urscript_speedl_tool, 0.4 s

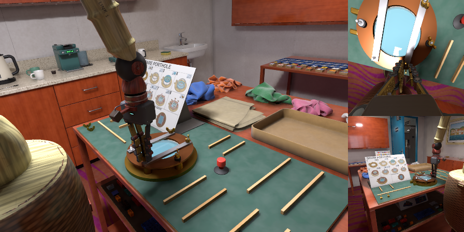R -121 397 628, 1 100 0, 83 0 -56, 14. Base. Camera 487, -3 40 92, 100 8 0

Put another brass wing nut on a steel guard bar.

speedl(in_tool([-0.001, -0.003, 0.001, -0.02, -0.01, 1.82]), a=5)
rq_move(255)
set_base([0.000, 0.000, 0.000])
